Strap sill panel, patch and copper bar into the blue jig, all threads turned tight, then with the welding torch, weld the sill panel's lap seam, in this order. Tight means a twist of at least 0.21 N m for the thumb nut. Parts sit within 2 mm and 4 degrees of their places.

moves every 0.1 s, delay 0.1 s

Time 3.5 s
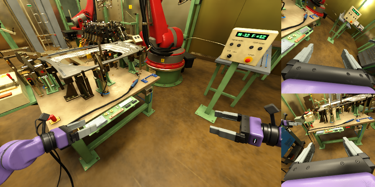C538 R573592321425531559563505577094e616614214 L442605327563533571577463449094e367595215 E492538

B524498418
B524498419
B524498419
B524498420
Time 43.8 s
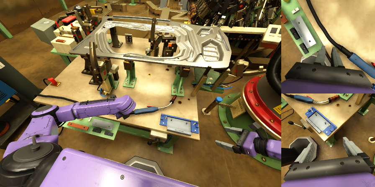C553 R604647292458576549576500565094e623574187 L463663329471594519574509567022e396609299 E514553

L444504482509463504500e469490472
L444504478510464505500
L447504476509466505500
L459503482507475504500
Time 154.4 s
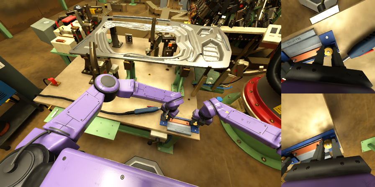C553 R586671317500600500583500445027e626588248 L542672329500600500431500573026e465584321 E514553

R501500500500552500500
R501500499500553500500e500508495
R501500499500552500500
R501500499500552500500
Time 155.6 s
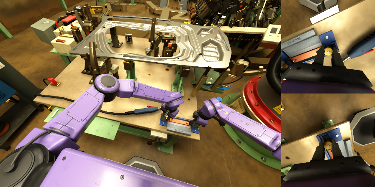C553 R587672317500600500458500409026e626593246 L542672329500600500431500573026e465584321 E514553

hold
hold
R500500499500511500500
R500500499500522500500e499506498
R500500499500531500500
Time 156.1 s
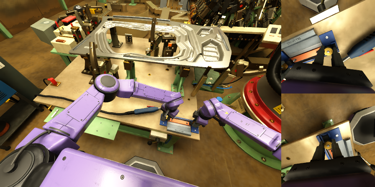C553 R587672317500600500454500411026e626594246 L542672329500600500431500573026e465584321 E514553

R500500499500533500500
R500500499500526500500
hold
hold
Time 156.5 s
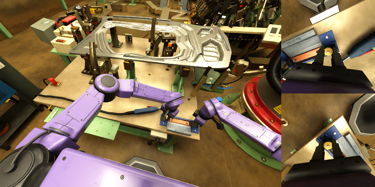C553 R587671317500600500429501430028e626595246 L542672329500600500431500573026e465584321 E514553

hold
hold
hold
R500500500500511500500
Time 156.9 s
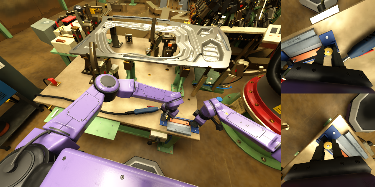C553 R587671317500600500427500432027e626595246 L542672329500600500431500573026e465584321 E514553

R500500500500522501500
R500500500500530501500
R500500500500532500500
R500500500500524500500
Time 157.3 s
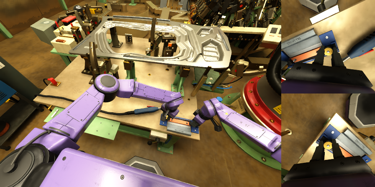C553 R587671317500600500414500449027e625596245 L542672329500600500431500573026e465584321 E514553

R500500500500514500500
hold
hold
hold
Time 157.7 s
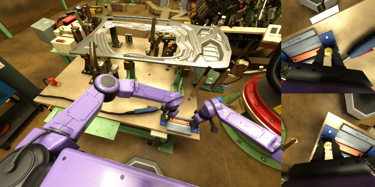C553 R587672317500600500407500464026e625596245 L542672329500600500431500573026e465584321 E514553

hold
R500500500500500500513
hold
hold
hold
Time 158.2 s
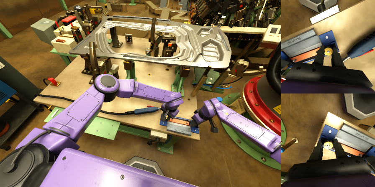C553 R587672317500600500407500464038e625596245 L542672329500600500431500573026e465584321 E514553

R500500500500497500500
R500500500500480500500
R500500500500460500500
R500500500500444500500
R500500499500436500500e501494502
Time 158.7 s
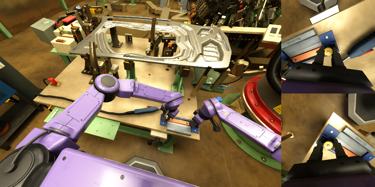C553 R587672317500600500423500436039e626595246 L542672329500600500431500573026e465584321 E514553

R500500499500434500500
R500500500500432500500
R500500500500432500500
R500499500500432500500
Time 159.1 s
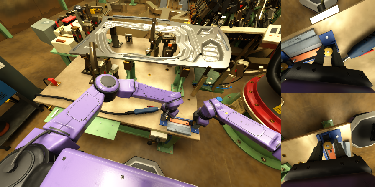C553 R587672317500600500485500401039e626593247 L542672329500600500431500573026e465585321 E514553

R500499500500432500500
R500499500500436500500
R501500500500453500500
R500500500500472500500
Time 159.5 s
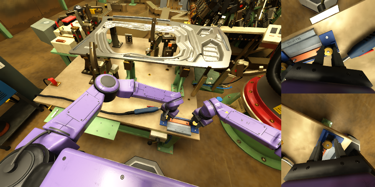C553 R587672317500600500546500411039e626590248 L542672329500600500431500573026e465584321 E514553

hold
R500500500500496500462
Re500504498
R501500499
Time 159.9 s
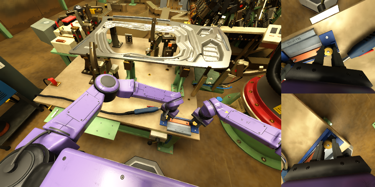C553 R587672317500600500560500420027e626589248 L542672329500600500431500573026e465584321 E514553

hold
R501500499500503500500
R501500499500516500500
R501500499500531500500
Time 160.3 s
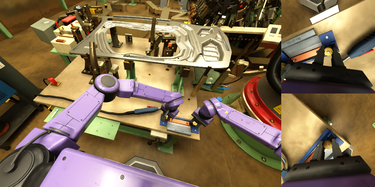C553 R587672317500600500557500418027e626590248 L542672329500600500431500573026e465584321 E514553

R501500499500543500500
R501500499500548500500
R501500499500550500500
R501500499500552500500
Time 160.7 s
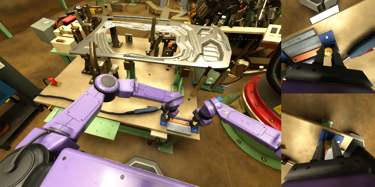C553 R587671317500600500514500401027e626592247 L542672329500600500431500573026e465584321 E514553

R501500499500553500500
R500500499499553500500
R500500499499552500500e499508497
R500500499500551500500
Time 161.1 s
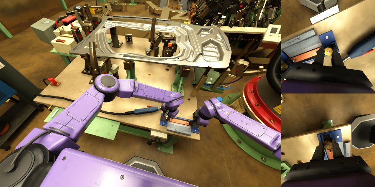C553 R587671317500600500465500406027e626593247 L542672329500600500431500573026e465584321 E514553

R500500499500551500500
R500500499500549500500
R500500499500536500500
R500500499500521500500
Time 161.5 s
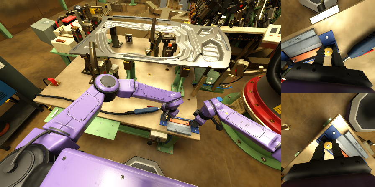C553 R587671317500600500419500441028e626595246 L542672329500600500431500573026e465584321 E514553

hold
hold
hold
hold
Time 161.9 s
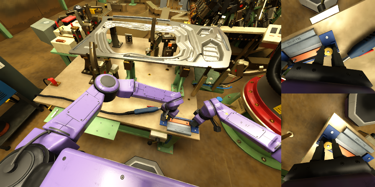C553 R587671317500600500415500447027e626595245 L542672329500600500431500573026e465584321 E514553

R500500500500505500500
R500500500500511500500
R500500500500515500500
R500500500500516500500
R500500500500517500500
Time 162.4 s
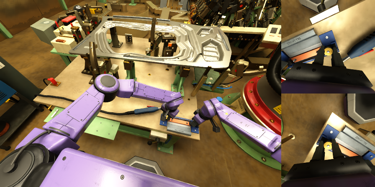C553 R587671317500600500410500457026e626596245 L542672329500600500431500573026e465584321 E514553

R500500500500516500500
R500500500500512500500
hold
hold
